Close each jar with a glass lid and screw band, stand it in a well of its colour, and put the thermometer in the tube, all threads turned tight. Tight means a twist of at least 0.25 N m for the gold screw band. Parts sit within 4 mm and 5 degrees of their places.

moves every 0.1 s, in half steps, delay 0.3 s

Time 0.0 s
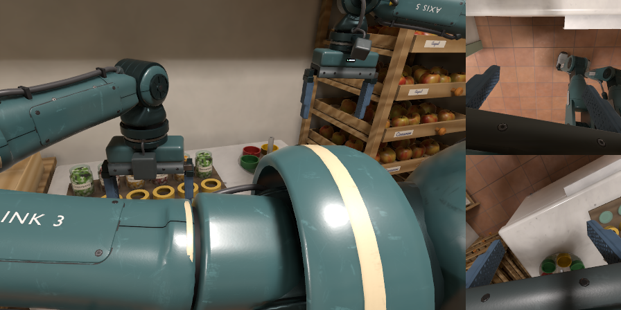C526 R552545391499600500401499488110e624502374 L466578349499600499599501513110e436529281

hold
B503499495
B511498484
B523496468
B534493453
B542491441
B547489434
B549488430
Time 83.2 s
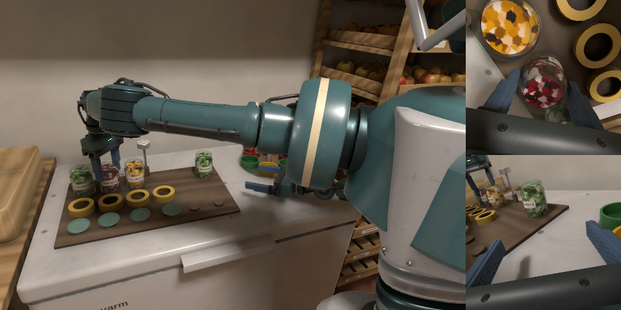C526 R520614442410510542542500591108e635586390 L411610428500600500469500405057e454540369

L500462500500500500490e498500493
L501432498e498500487
L504412499e501490485
L521406501500496500500e499488485
L544414503500492500500
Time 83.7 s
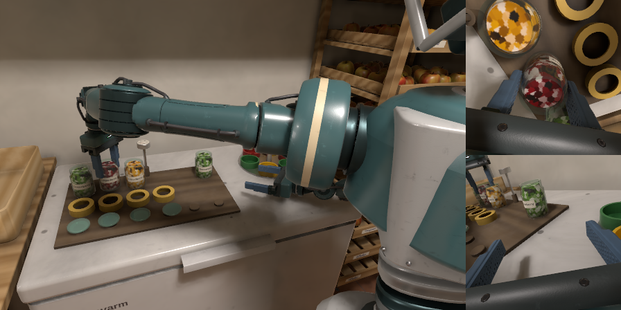C526 R520614443410510542542500591108e635586390 L411607428500600500469500405056e454540368

L572436507500488500500
L592462505500486500500
L604484507500486500500
L606498506501484498500
L610508507501484498500
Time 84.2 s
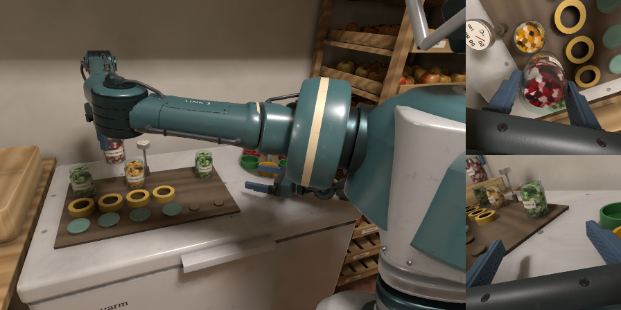C526 R520614442410510542542500591108e635586390 L420585429500600500474500403056e454537363

L608512507499484497500
L610514507499484497500
L609512509501484498500
L608512507501484498500e500506519
L608512507501482498500e499512527
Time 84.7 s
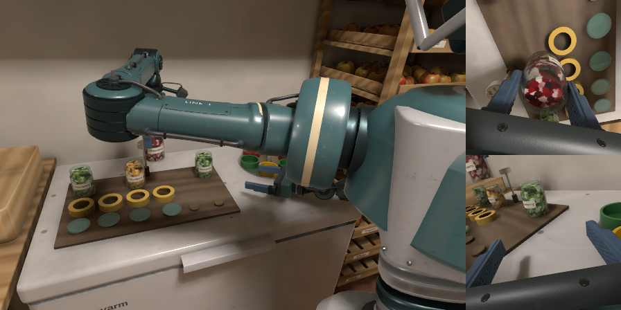C526 R520614442410510542542500591108e635586390 L448585431499600500488500401056e454536357

L608512507501482498500
L608512507499484497500
L606512506499484497500
L605510508500484500500
L605510508500484500500
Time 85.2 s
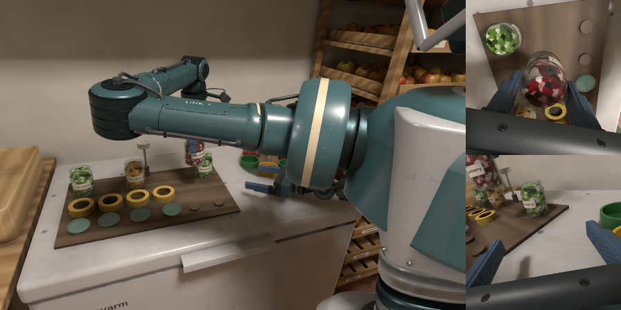C526 R520614442410510542542500591108e635586390 L477588434499600500504500400056e454537363

L604512507501484498500
L604518507501484498500
L602526507501484498500
L583542504498486499500
L565556502498488499500
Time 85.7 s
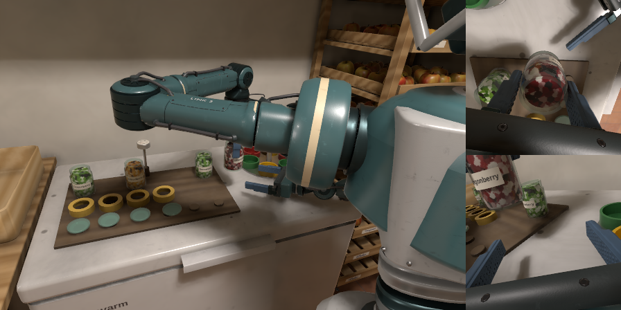C526 R520614443410510542542500591108e635586390 L505592436499600500518500402056e456540380

L537550503
L515536501501498498500
L502518501
hold
hold
